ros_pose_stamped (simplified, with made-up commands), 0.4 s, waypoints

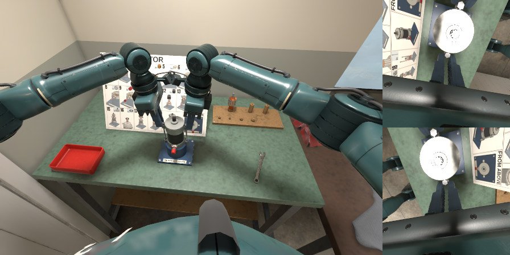R 508 56 1005, -1 15 -99, 100 2 -1, 9. L 508 154 1003, 1 -15 -99, -100 -2 0, 9. Base. Head 6 46. Camera 109 9 1398, 69 7 -72, 11 -99 0
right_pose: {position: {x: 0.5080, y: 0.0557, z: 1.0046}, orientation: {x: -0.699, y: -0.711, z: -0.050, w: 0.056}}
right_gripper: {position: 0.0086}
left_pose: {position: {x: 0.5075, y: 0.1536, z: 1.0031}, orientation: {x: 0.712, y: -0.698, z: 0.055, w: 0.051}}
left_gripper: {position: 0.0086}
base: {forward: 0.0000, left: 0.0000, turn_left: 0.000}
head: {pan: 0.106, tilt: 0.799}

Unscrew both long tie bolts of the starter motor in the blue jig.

right_pose: {position: {x: 0.5105, y: 0.0573, z: 1.0039}, orientation: {x: -0.594, y: -0.801, z: -0.043, w: 0.066}}
right_gripper: {position: 0.0238}
left_pose: {position: {x: 0.5050, y: 0.1525, z: 1.0033}, orientation: {x: 0.802, y: -0.593, z: 0.062, w: 0.046}}
left_gripper: {position: 0.0236}
base: {forward: 0.0006, left: 0.0003, turn_left: 0.000}
head: {pan: 0.105, tilt: 0.796}
